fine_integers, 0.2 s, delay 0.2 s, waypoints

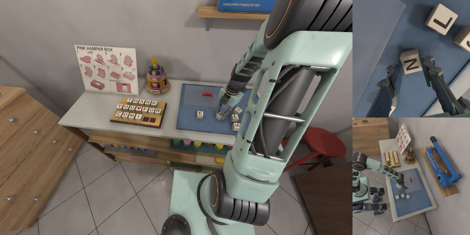R 463 -72 864, 0 -1 -100, -71 -71 1, 33. Base. Camera -7 144 1430, 59 7 -81, 12 -99 0
46282,-7233,86386,28975,-12000,1,3314,0,0,0

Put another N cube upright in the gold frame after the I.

46282,-7233,88386,28982,-12128,14,2807,-70,-40,-7
